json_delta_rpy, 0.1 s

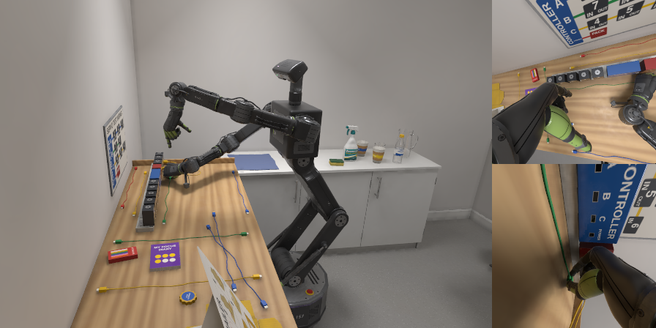R 643 -226 13, 1 -78 -63, 99 -9 13, 2, tips 14 34 124, 16 58 125, 6 44 70, -10 40 62, -21 40 55. L 604 64 325, -44 -19 -87, -80 -35 49, 71, tips 15 12 123, 15 -105 124, 6 -44 75, -10 -40 67, -21 -39 60. Base. Camera 709 1628 781, -25 -90 -35, -97 25 3

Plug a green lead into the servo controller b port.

{"right": {"grip": 0.00, "ring": {"ring_x": 0.1, "ring_y": 0.0, "ring_z": -1.6}}}
